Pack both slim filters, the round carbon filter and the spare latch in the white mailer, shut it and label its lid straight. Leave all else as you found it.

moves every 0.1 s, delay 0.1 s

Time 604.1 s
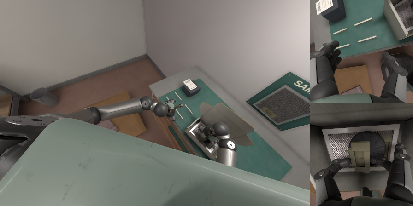C560 R592692293514598511562500422044t500466631i523586642m500527631r477592638e558636204 L531666333544581539521533408106t500563645i523439647m500439647r477439646e419620300 E516560

Ri500510493m500507504r500507495
Rt500498502i500512491m500506504
R500498499t500500499i500510492r500505495
R500494500t500501498
R499489500i500505496r500504497
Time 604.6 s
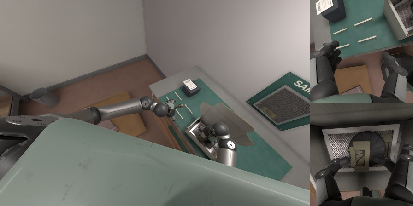C560 R592692293514598511562500422054t500462635i523596635m500534634r477596635e557636204 L531666333544581539521533408106t500563645i523439647m500439647r477439646e419620300 E516560

R499486500
R499484499
R499477498r500504496
R497470497i500501499r500504496
R491466492e472498510
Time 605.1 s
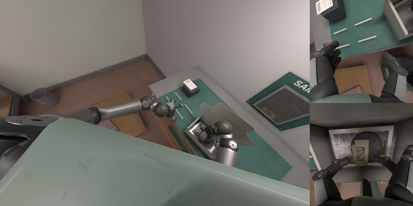C560 R592684293514598511562500422054t500463633i523602630m500535635r477599633e550636207 L531666333544581539521533408106t500563645i523439647m500439647r477439646e419620300 E516560

R485466487e472496503
R483476486e485496492
R485486487e497497485
R492494492i500502498e501499490
R498498497e501500498
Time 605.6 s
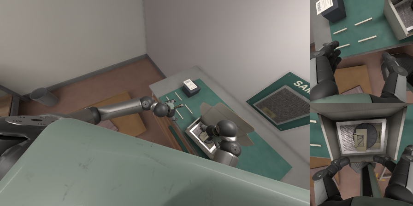C560 R585670288514598511562500422054t500463633i523601630m500535635r477598633e540634205 L532666333544581539521533408106t500563645i523439647m500439647r477439646e419620300 E516560

Re500500501
hold
B499500499
B494497492
B485492478
